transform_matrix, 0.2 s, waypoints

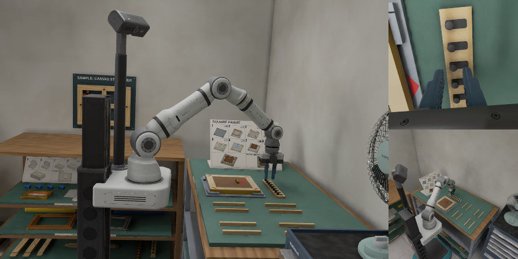R 655 212 68, 0 0 -100, 100 5 0, 24. Base. Camera 217 -1526 567, 3 99 -16, 100 -2 5
matrix: -0.051 0.999 -0.004 0.655 0.999 0.051 0.000 0.212 0.001 -0.004 -1.000 0.068; gripper: 0.024
base: 0.000 0.000 0.000

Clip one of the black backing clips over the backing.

matrix: -0.047 0.999 0.001 0.655 0.999 0.047 0.001 0.213 0.001 0.001 -1.000 0.063
